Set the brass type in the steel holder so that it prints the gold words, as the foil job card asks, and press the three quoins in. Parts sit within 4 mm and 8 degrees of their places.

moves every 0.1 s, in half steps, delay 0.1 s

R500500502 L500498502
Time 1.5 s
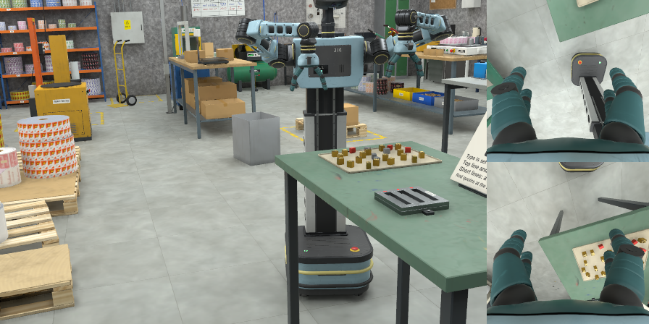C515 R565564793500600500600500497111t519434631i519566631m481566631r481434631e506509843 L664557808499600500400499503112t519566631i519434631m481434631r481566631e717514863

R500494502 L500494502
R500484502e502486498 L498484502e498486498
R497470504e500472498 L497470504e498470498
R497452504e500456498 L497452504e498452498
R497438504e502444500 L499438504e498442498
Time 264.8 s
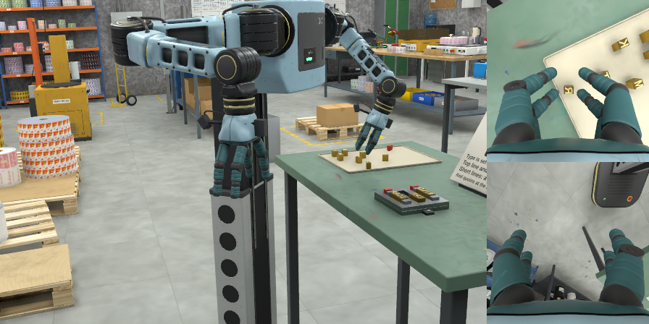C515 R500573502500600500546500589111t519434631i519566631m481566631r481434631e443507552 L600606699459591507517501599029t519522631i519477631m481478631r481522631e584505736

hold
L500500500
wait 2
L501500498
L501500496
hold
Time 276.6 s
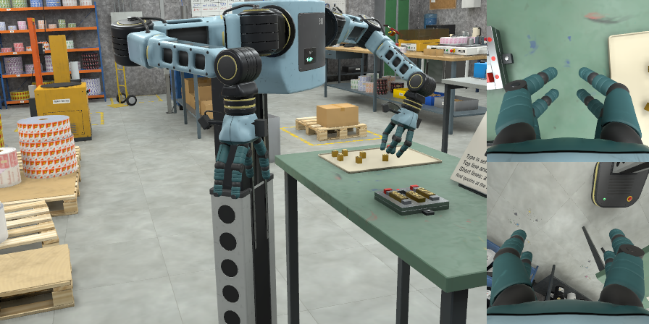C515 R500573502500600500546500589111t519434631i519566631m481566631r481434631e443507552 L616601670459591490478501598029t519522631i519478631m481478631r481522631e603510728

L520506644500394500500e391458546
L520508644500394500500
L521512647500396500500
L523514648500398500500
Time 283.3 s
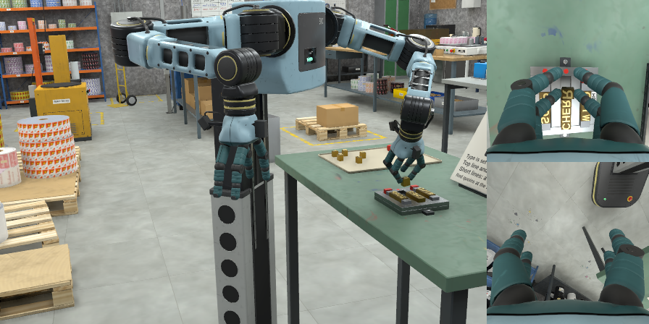C515 R500573501500600500546500589111t519434631i519566631m481566631r481434631e443507552 L610607616500590544596487526014t519515631i519485631m481483632r481516631e629527660

hold
Lr500492498
hold
Lr500491498
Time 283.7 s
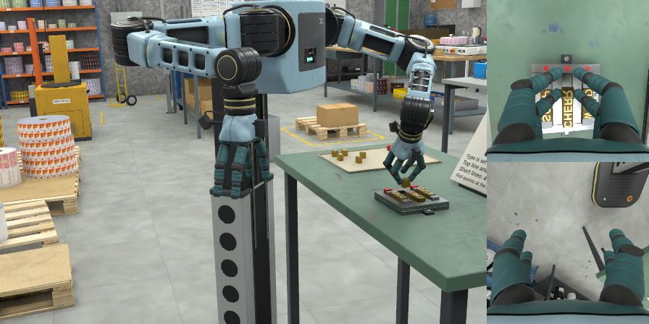C515 R500573502500600500546500589111t519434631i519566631m481566631r481434631e443507552 L610607615500590543596488526014t519515631i519485631m481483632r481516631e629527659

Lr500491497
Lm500510496
L500498506
hold
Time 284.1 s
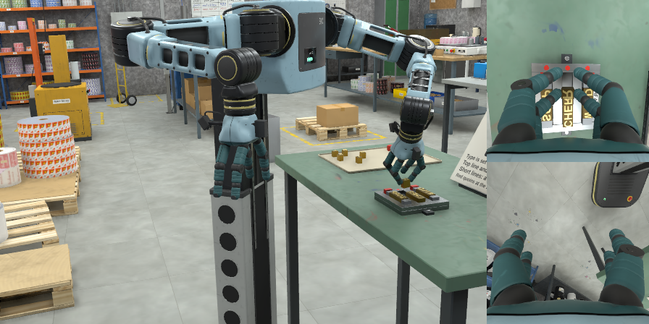C515 R500573502500600500546500589111t519434631i519566631m481566631r481434631e443507552 L610607615500590543596488526014t519515631i519485631m481484631r481516632e629527659

hold
L499500504
Lm500510496r500490496
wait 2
L499500502
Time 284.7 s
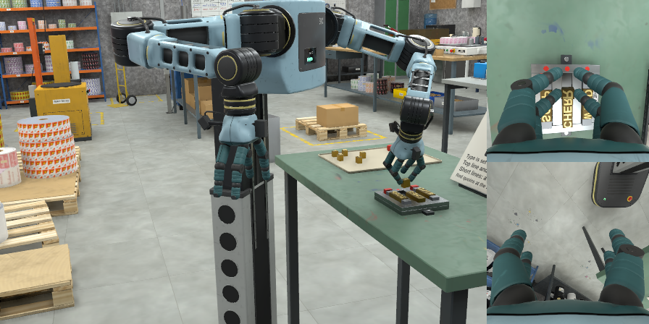C515 R500573502500600500546500589111t519434631i519566631m481566631r481434631e443507552 L610607616500590543596488526014t519515631i519485631m481484631r481516631e629527659

L501506503m500511496
L504510501r500490496
L504512501
L504512501501498498500
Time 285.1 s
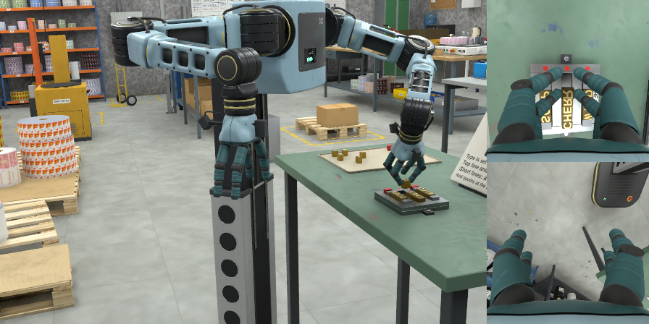C515 R500573502500600500546500589111t519434631i519566631m481566631r481434631e443507552 L610608616500590543596488526014t519515631i519485631m481484631r481516631e629528659

L504514501r500489496
L501514503
L499514502500500500500
L499514502
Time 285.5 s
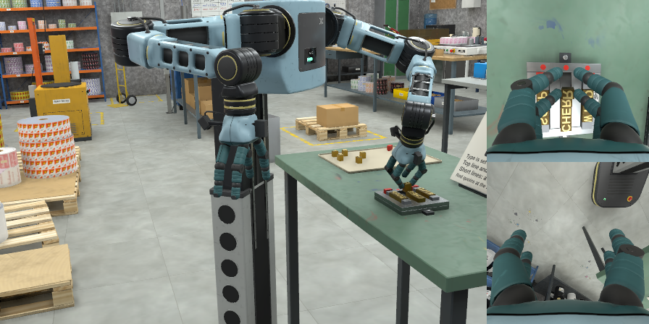C515 R500573502500600500546500589111t519434631i519566631m481566631r481434631e443507552 L611610616500590544596487526014t519515631i519485631m481484631r481516631e628529659

L497512501m500512496
L496508501
L493504502
L497504501498500506500
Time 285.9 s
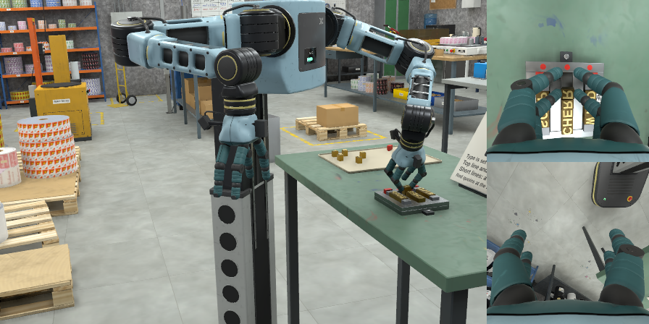C515 R500573502500600500546500589111t519434631i519566631m481566631r481434631e443507552 L611612615500590544596487526014t519515631i519485631m481484631r481516631e628530658

L502506501496500513500r500488496
L509508499494500519500
L509510499494500519500
L506506500493500515500
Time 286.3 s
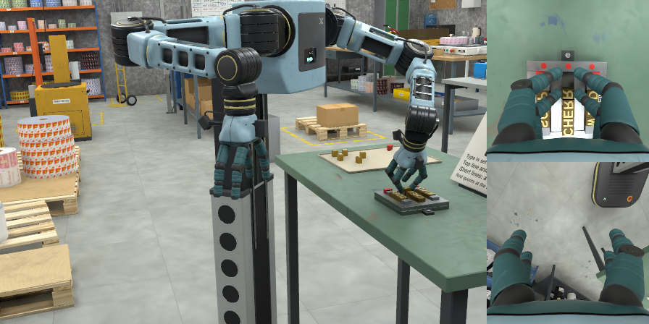C515 R500573502500600500546500589111t519434631i519566631m481566631r481434631e443507552 L611613615494590542596494527014t519515631i519485631m481484631r481516631e628530659

L504504501
hold
hold
Lm500512495r500487496
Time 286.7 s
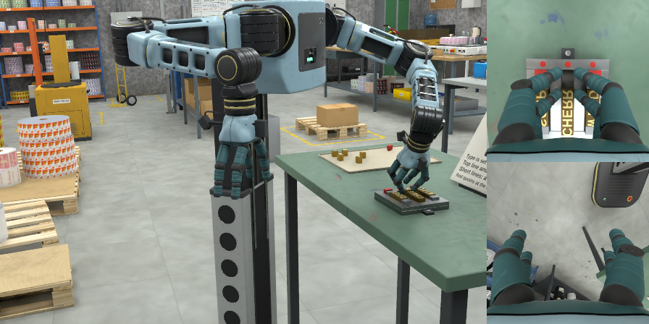C515 R500573502500600500546500589111t519434631i519566631m481566631r481434631e443507552 L612614615489591541596499527014t519515631i519485631m481484631r481516631e628531660

hold
Lt500505500i500495500m500508496r500492496
Lt500507500i500492500m500504497r500495497
Lm500503497r500497497
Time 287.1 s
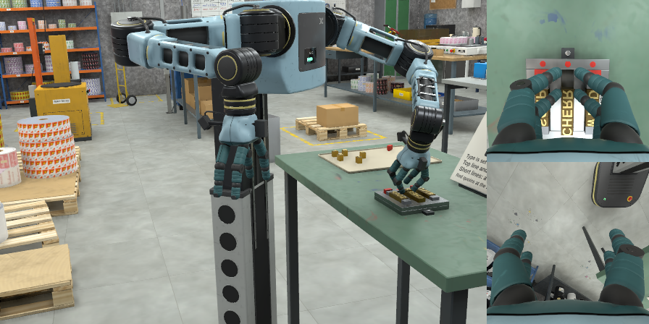C515 R500573502500600500546500589111t519434631i519566631m481566631r481434631e443507552 L612614615489591540596499527019t519518631i519483631m481484631r481516631e628531660

Li500496500m500503497r500498497
Lm500502498r500499498
Lm500501499r500499499
Lm500500499r500500499
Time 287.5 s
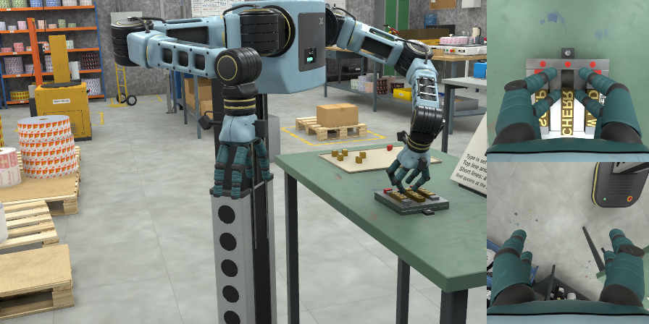C515 R500573502500600500546500589111t519434631i519566631m481566631r481434631e443507552 L612614615489591540596499527028t519522631i519478631m481483629r481518629e628531660

Lm500499500r500501500
Lm500498501r500501501
Lm500497502r500503502
Lm500496502r500504502
hold
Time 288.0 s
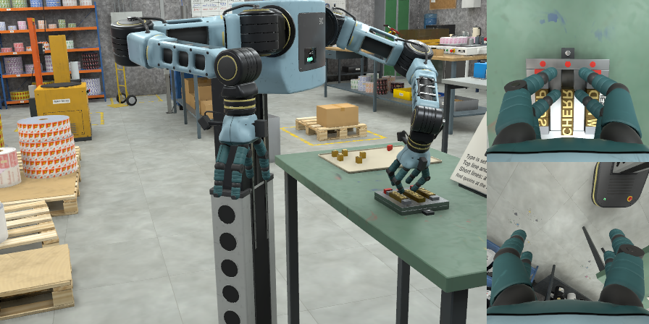C515 R500573502500600500546500589111t519434631i519566631m481566631r481434631e443507552 L612614615489591540596499527029t519522631i519477631m481480630r481520630e628531660

hold
L499490504
L499478504
L497460503
L501448511502502501500t500499500i500501500m500501500r500499500
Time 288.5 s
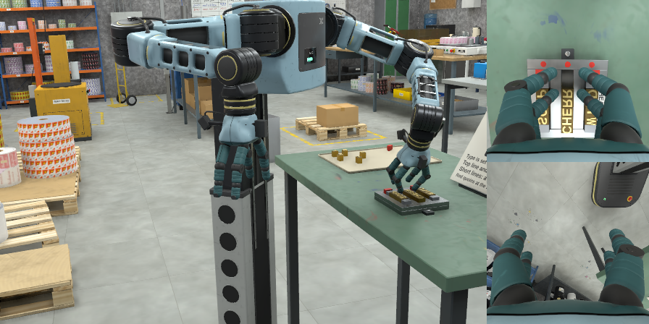C515 R500573502500600500546500589111t519434631i519566631m481566631r481434631e443507552 L612612615489591540596499527029t519522631i519477631m481478631r481522631e628530661

L524448543502512501500t500495499i500507498m500507498r500493498e517462539
L551456585504524501500t500499500i500501500m500501500r500499500e520454571
L570470618504534501500t500495499i500508498m500508498r500492498e516452595
L579480636504538501500t500501501i500499501m500498501r500502501e507456611
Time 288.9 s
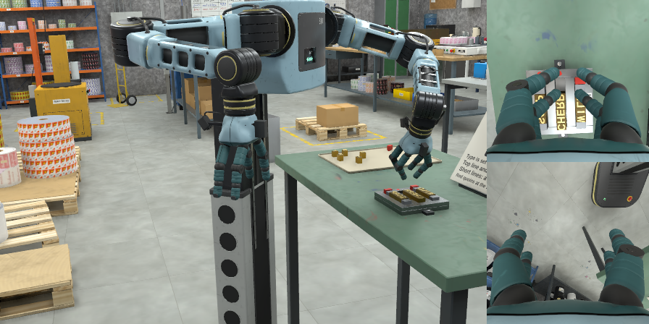C515 R500574501500600500546500589111t519434631i519566631m481566631r481434631e443507552 L615605619491591541598499522022t519519631i519481630m481481630r481519630e630525666

L579484642504540501500e497458616
L578488646506542500500e488458620
L571490648506544500500e477460621
L566492651507546498500e465460625
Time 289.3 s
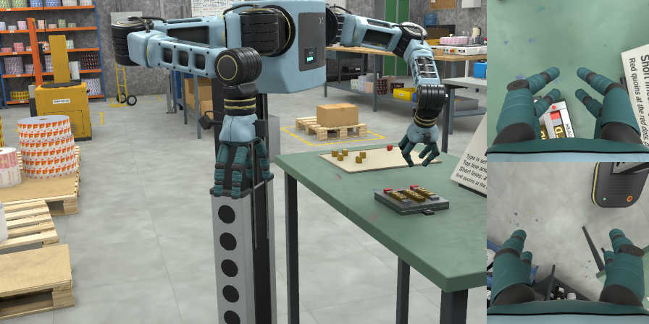C515 R500573502500600500546500589111t519434631i519566631m481566631r481434631e443507552 L629603644501590544600500498023t519520632i519480631m481480631r481520631e631518685

L557492654507548498500
L547492659507550498500
L532494661505552497500
L516496664505556497500
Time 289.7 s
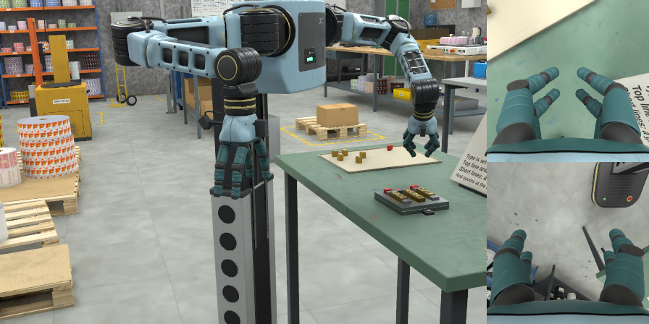C515 R500573502500600500546500589111t519434631i519566631m481566631r481434631e443507552 L638601667513589544596499472024t519520632i519480631m481480631r481520631e624513705

L497498665505558497500
L475500662505558497500
Re498500499 L451500657508558496500e319466609
Re498500499 L431502653506556495500e319442582
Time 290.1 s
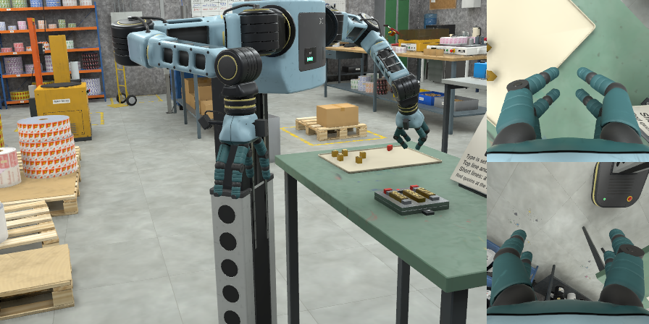C515 R500573502500600500546500589111t519434631i519566631m481566631r481434631e443507552 L639601690526588540585499448024t519520632i519480631m481480631r481520631e604510727

L415500643506556494500e335410553
L403500635506554494500e362392526
L392500625506552494500e392386504
L382502616506550495500e400402492
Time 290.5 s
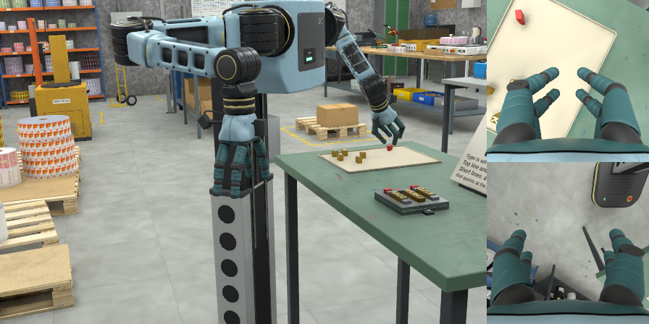C515 R500573502500600500546500589111t519434631i519566631m481566631r481434631e443507552 L626602715541586532563498422024t519520632i519480631m481480631r481520631e577499738

L374506607503548497500e411422485
L368508601503546497500e413440483
L363512598503542499500e428460484
L363514591502536501500e447476488
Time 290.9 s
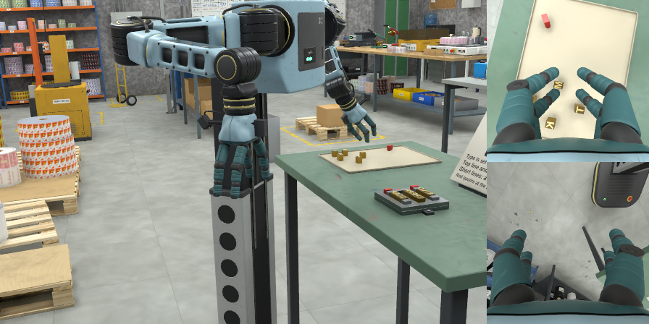C515 R500573502500600500546500589111t519434631i519566631m481566631r481434631e443506551 L607602732551583522542499409024t519520632i519480631m481480631r481520631e562485736

L379518578501524503500e521492498
L402520559e607512506
L441516534e617520507
L472510514497504501500e582520505
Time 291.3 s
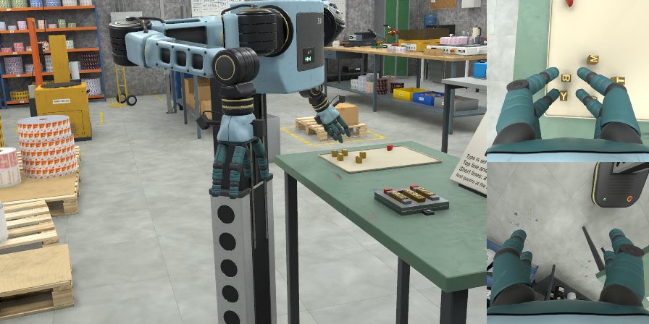C515 R499573502500600500546500589111t519434631i519566631m481566631r481434631e443507552 L588605745553583517530500404024t519520632i519480631m481480631r481520631e561483735

Le537512501
hold
hold
hold
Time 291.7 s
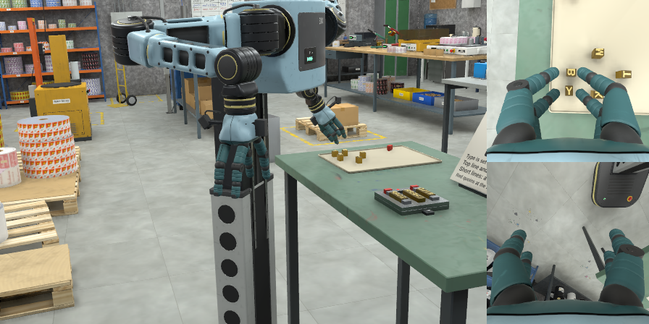C515 R500573502500600500546500589111t519434631i519566631m481566631r481434631e443506552 L585606746552584515528499404024t519520632i519480631m481480631r481520631e572485736

L506516495e529522503
L508534494502498501500e556546503
L508548494e575566500
L506552495e576572497
